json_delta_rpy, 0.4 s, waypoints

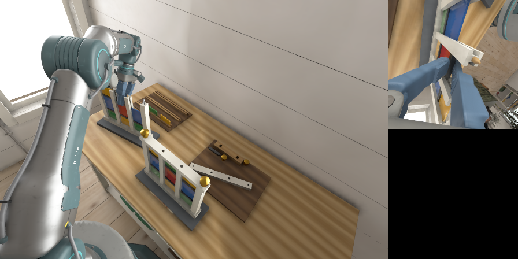R 530 388 938, -40 -4 -92, -91 -12 40, 10. Base. Camera 141 -202 1500, 60 32 -73, 56 -82 11

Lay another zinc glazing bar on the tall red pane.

{"arm": {"position": {"x": 0.3, "y": -0.1, "z": -0.3}, "grip": 0.28}}
